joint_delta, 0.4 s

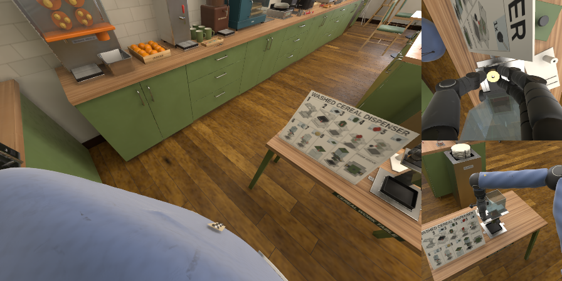R joints 119 43 -128 89 -77 19 159, 829 -434 211, -3 -6 -100, 88 -48 0, 22, tips 0 -23 176, 15 20 177, -15 23 178. Torso joints 636. Base. Camera 118 38 685, 50 37 -78, 59 -81 -1

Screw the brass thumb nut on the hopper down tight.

R500500500500500500500511t500494500i500506501m500505500 B500500500
